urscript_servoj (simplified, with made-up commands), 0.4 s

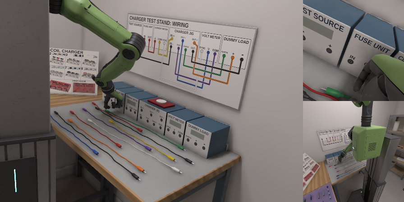R joints -46 54 106 -53 122, 235 -484 28, 17 10 -98, 25 -97 -6, 6, tips 17 32 107, 18 62 108, 6 43 74, -10 40 66. Torso joints 873. Base. Camera -1030 17 536, 82 -49 -31, -48 -87 11
servoj([-0.8070, 0.9463, 1.8416, -0.9334, 2.1317])
rq_move(239)
set_thumb([0.017, 0.032, 0.107])
set_index([0.018, 0.062, 0.108])
set_middle([0.006, 0.043, 0.074])
set_ring([-0.010, 0.040, 0.066])
set_torso([0.873])
set_base([0.000, 0.000, 0.0000])

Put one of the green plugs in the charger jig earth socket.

servoj([-0.7856, 0.9312, 1.8235, -0.9281, 2.0787])
rq_move(240)
set_thumb([0.017, 0.032, 0.106])
set_index([0.018, 0.062, 0.107])
set_base([0.000, 0.000, -0.0001])
